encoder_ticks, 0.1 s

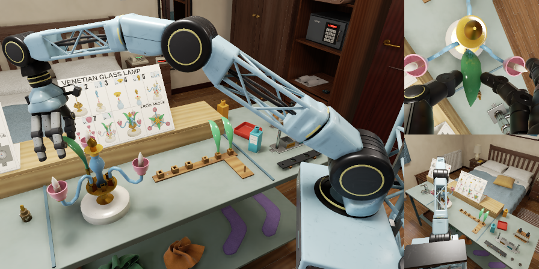R joints 2 54 7 47 -3 92 -100, 889 29 1148, -22 5 -97, -22 97 10, 28, tips 0 -27 175, 30 95 176, 0 24 177, -30 94 176. Torso joints 567. Base. Camera 283 652 1651, 22 -81 -54, -96 -27 1
2069,2666,2131,2583,2018,3089,908,28,0,-27,175,30,95,176,0,24,177,-30,94,176,567,0,0,2048

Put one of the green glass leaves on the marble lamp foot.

2070,2666,2131,2583,2018,3088,907,13,0,-17,173,30,95,176,0,10,173,-30,94,176,567,0,0,2048
